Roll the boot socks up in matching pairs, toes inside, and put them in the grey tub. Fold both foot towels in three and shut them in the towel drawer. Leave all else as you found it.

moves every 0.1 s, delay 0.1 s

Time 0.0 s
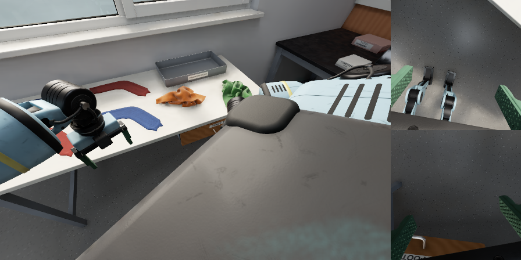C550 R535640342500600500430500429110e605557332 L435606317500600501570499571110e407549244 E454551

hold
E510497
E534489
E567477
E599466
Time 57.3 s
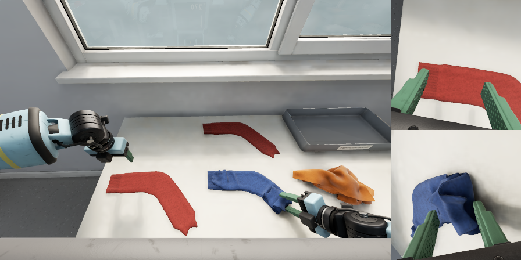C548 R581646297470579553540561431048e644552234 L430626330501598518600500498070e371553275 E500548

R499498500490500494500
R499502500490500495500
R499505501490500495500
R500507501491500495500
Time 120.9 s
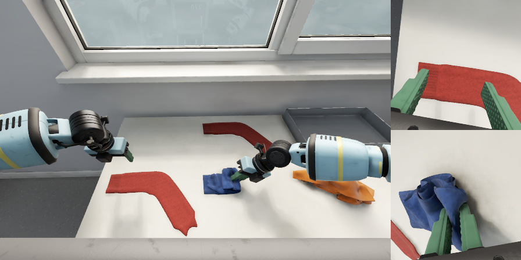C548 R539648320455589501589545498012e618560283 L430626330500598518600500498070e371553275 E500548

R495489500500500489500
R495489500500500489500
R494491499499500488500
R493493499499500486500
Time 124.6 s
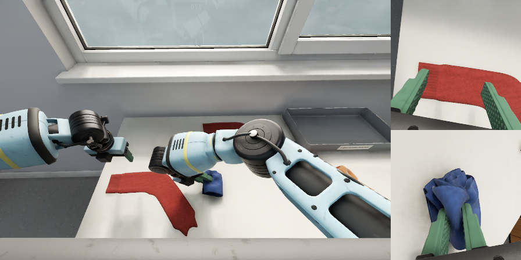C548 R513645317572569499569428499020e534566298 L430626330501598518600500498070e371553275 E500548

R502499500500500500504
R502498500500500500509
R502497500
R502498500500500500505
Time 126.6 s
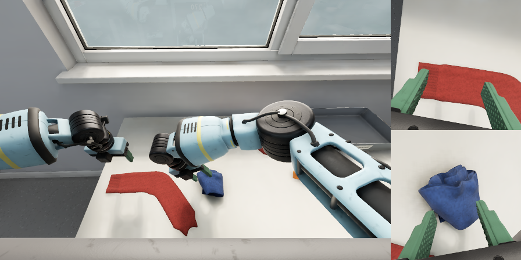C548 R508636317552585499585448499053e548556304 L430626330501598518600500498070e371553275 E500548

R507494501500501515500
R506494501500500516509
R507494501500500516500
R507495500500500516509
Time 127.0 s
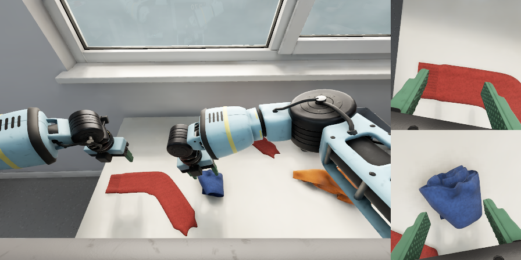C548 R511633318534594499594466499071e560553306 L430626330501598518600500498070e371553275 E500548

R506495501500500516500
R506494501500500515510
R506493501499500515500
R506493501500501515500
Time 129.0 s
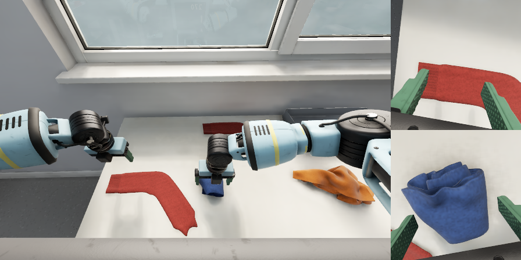C548 R517646315500600499600500499106e587561300 L430626330501598518600500498070e371553275 E500548

R500517500
R500515500
R500509500501500500500
hold
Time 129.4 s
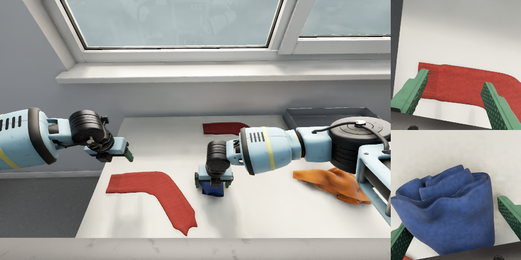C548 R517653315500600500600500499106e585566300 L430626330501598518600500498070e371553275 E500548

hold
hold
R500500500500500500491
hold
hold
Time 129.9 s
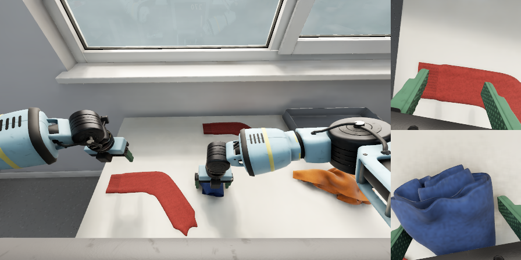C548 R517653315500600500600500499097e585566300 L430626330501598518600500498070e371553275 E500548

hold
R500500500500500500491
hold
hold
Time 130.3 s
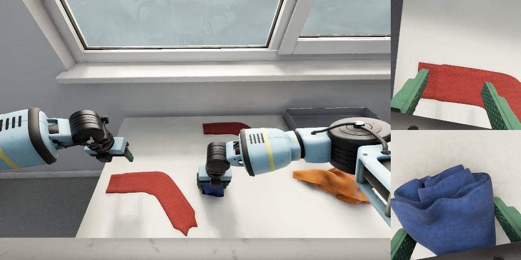C548 R517653315500600500600500499088e585566300 L430626330501598518600500498070e371553275 E500548

hold
R500500500500500500490
R500500500500500500490
hold
hold
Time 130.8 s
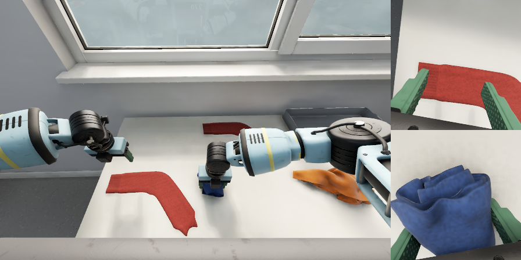C548 R517653315500600500600500499078e585566300 L430626330501598518600500498070e371553275 E500548

R500500500500500500492
hold
hold
hold
R500500500500500500491
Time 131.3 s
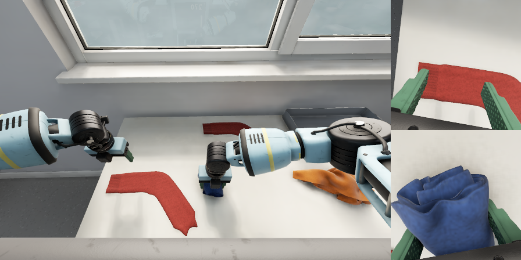C548 R517653315500600500600500499071e585566300 L430626330501598518600500498070e371553275 E500548

hold
hold
hold
R500500500500500500492
hold
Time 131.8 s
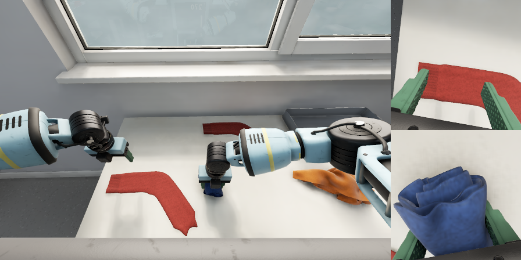C548 R517653315500600500600500499055e585566300 L430626330501598518600500498070e371553275 E500548

hold
hold
R500500500500500500490
R500500500500500500490
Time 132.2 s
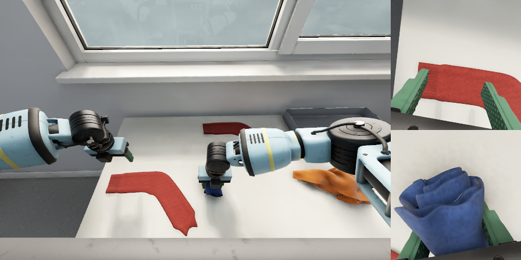C548 R517653315500600500600500499054e585566300 L430626330501598518600500498070e371553275 E500548

hold
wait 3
R500500500500500500497
hold
R500500500500500500494
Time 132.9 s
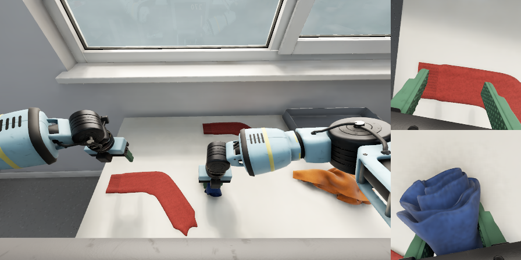C548 R517653315500600500600500499042e585566300 L430626330501598518600500498070e371553275 E500548

hold
R500500500500500500495
hold
hold
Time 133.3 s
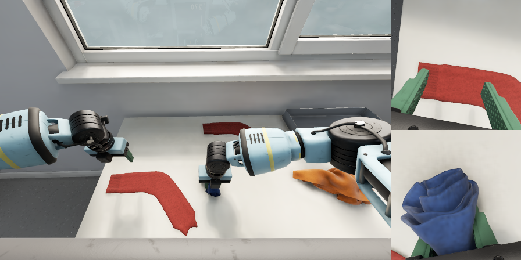C548 R517653315500600500600500499033e585565300 L430626330501598518600500498070e371553275 E500548

R500497500
R501492500e501492502
R501489500
R501488500
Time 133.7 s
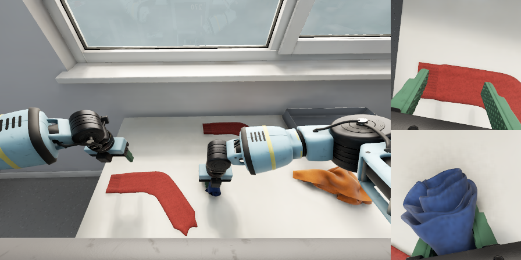C548 R517650315500600500600500499032e586563300 L430626330501598518600500498070e371553275 E500548

R501488501
R501488500
R501487500
R501487500
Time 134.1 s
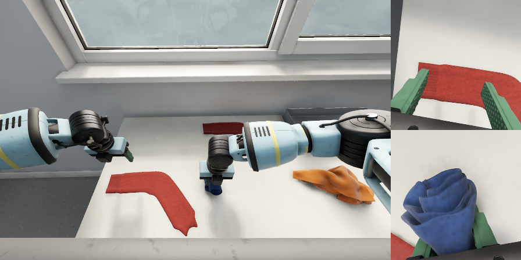C548 R518644315500600500600500499032e588560300 L430626330501598518600500498070e371553275 E500548

R501491500
hold
hold
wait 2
R507487502
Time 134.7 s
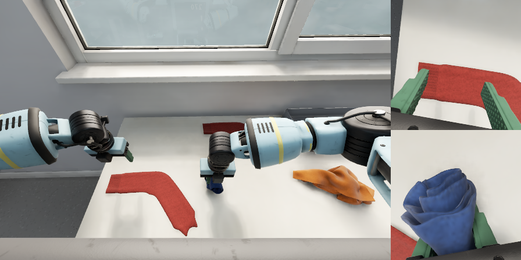C548 R518642315500600500600500499032e588559300 L430626330501598518600500498070e371553275 E500548

R514474505
R517468506
R517470505
R516471505499500499500
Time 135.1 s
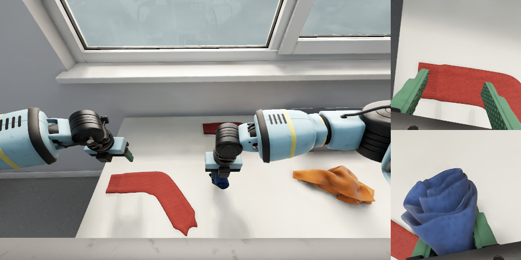C548 R524632317500600500600500499032e596551299 L430626330501598518600500498070e371553275 E500548

R516470505e514479495
R516470506
R515472505500501500500
R510483503
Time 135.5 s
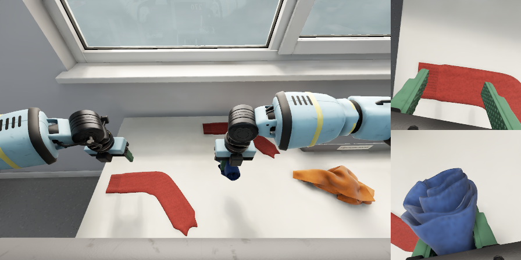C548 R530620319500600500600500499032e601545297 L430626330501598518600500498070e371553275 E500548

hold
R500500500
hold
hold
